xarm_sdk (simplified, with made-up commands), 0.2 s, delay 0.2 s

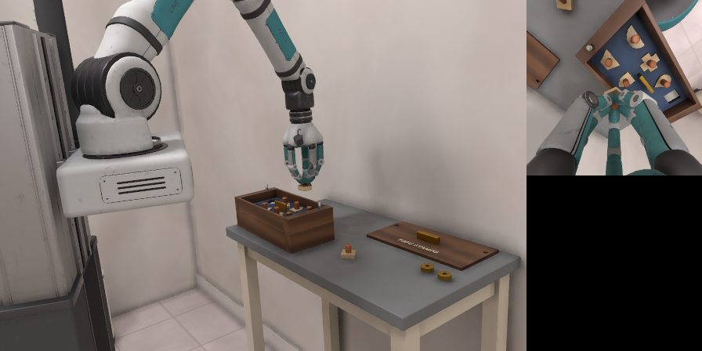R 479 328 154, 0 -1 -100, -24 97 -1, 9, tips 0 -12 147, 12 -4 147, 8 11 147, -8 10 147, -12 -4 146. Base. Camera 136 -840 463, 19 95 -24, 97 -21 -8
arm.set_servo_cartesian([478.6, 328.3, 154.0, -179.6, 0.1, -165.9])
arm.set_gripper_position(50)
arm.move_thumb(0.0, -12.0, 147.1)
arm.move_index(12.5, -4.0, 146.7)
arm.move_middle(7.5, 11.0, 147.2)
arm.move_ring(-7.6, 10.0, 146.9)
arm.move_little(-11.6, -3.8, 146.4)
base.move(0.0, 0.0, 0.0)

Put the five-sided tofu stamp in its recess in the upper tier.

arm.set_servo_cartesian([429.2, 410.5, 143.8, -179.6, 0.0, -167.2])
arm.set_gripper_position(0)
arm.move_thumb(0.0, -3.9, 143.1)
arm.move_index(3.4, -1.0, 141.6)
arm.move_middle(0.6, 1.9, 141.2)
arm.move_ring(-1.5, 0.9, 141.7)
arm.move_little(-4.3, -0.9, 142.3)
base.move(-0.1, -0.1, 0.0)
